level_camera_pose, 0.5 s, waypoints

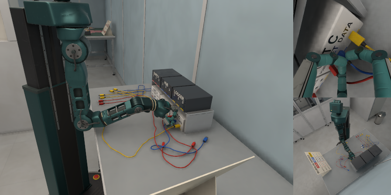R 166 569 930, 64 73 22, -70 68 -22, 6, tips 0 2 132, 14 8 140, -13 8 140. Base. Camera 596, 1 42 91, 100 -3 0
R541642482564573522430568478006t500500500i500500500m500500500 B500500500

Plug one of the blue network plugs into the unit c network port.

R536641481565573522430568478026t500477505i503502497m495503497
